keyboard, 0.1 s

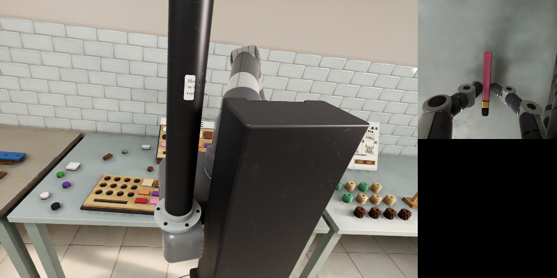R 316 640 1082, 0 100 6, 9 -6 99, 11, tips 0 -20 176, 30 114 166, 0 14 178, -30 116 164. Base. Camera 689, 5 48 88, 99 -11 0

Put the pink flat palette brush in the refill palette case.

> a8 r21 s10 q3 x11 index 0 -2 2
